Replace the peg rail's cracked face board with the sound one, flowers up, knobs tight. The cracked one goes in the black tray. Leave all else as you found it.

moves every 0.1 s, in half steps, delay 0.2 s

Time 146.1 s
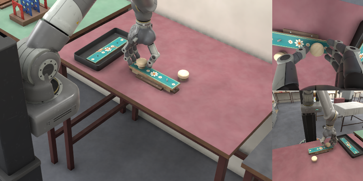C538 R513776650500600500411500545055t500460676i530538678m500538679r470538678e483637587

R500500500500390502500
R500500500500394502500
R500500500500412500500
R500500500502432500500
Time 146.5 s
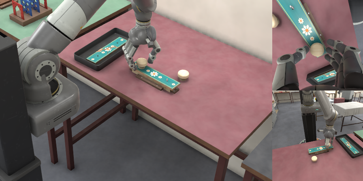C538 R513776650500600500408500461055t500460676i530538678m500538679r470538678e490639582

R500500500500460500500
R500500498500488500500
hold
hold
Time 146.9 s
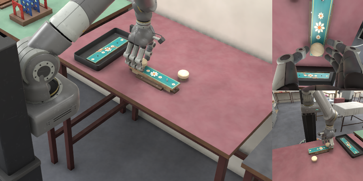C538 R513776650500600500440500420055t500460676i530538678m500538679r470538678e494641579

Rt500504500i500497500m500496500r500496500
Rt500505500i500495500m500494500r500495500
R500500500500502500500t500505500i500495500m500494500r500495500
Rt500506500i500495500m500494500r500495500
